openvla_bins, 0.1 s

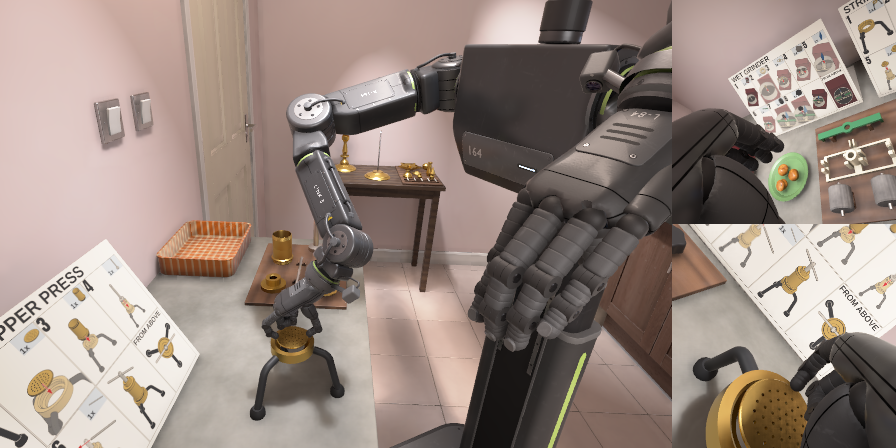R -79 208 723, -4 91 40, -99 3 -16, 32, tips 13 9 93, 13 71 93, 5 38 54, -8 36 47, -18 35 43. L 134 44 251, -4 92 40, 91 -14 40, 81, tips 13 10 103, 18 -89 104, 3 -90 105, -11 -90 102, -24 -88 86. Base. Camera 599, 4 -92 -40

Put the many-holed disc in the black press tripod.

127 129 128 128 128 128 55 128 128 128 128 128 128 128 128 128 128 128 128 128 128 128 128 128 128 128 128 128 255 128 128 128 128 128 128 128 128 128 128 128 128 128 128 128 128 128 128
